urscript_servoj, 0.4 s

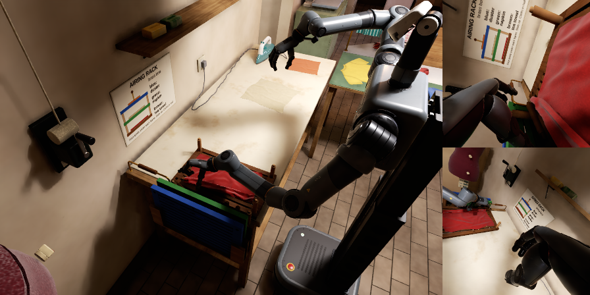R joints 91 109 -81 133 104 -49 8, 500 -258 1261, 0 0 -100, 81 58 0, 40, tips 17 19 124, 26 75 125, 6 75 125, -15 75 121. L joints 20 28 -36 72 -32 -46 47, 681 298 929, 32 55 -77, -95 16 -28, 70, tips 17 13 122, 29 -104 124, 6 -44 75, -13 -40 66. Torso joints 812. Base. Camera 169 935 1885, 35 -64 -69, -88 -48 0
servoj([1.5825, 1.9034, -1.4135, 2.3206, 1.8203, -0.8520, 0.1476]) # right
rq_move(149) # right
set_thumb([0.017, 0.019, 0.124]) # right
set_index([0.026, 0.075, 0.125]) # right
set_middle([0.006, 0.075, 0.125]) # right
set_ring([-0.015, 0.075, 0.121]) # right
servoj([0.3521, 0.4944, -0.6317, 1.2502, -0.5542, -0.8113, 0.8156]) # left
rq_move(68) # left
set_thumb([0.017, 0.013, 0.122]) # left
set_index([0.029, -0.104, 0.124]) # left
set_middle([0.006, -0.044, 0.075]) # left
set_ring([-0.013, -0.040, 0.066]) # left
set_torso([0.812])
set_base([0.000, 0.000, 0.0000])

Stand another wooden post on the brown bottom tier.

servoj([0.3792, 0.4648, -0.6433, 1.1694, -0.6163, -0.8291, 0.8608]) # left
set_index([0.029, -0.105, 0.124]) # left
set_ring([-0.013, -0.041, 0.066]) # left
set_base([0.000, 0.000, 0.0003])
